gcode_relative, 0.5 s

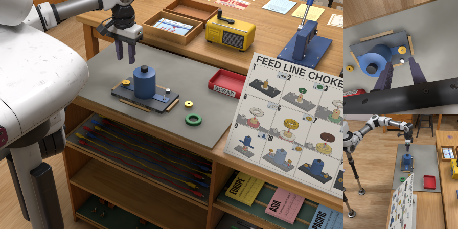R 731 169 141, 1 0 -100, -8 100 0, 36. Base. Camera -223 -704 929, 64 46 -62, 59 -80 2

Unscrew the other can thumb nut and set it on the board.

G91 G1 X-0.9 Y4.1 Z-77.2 A-0.1 B0.5 C-6.6 S35.6
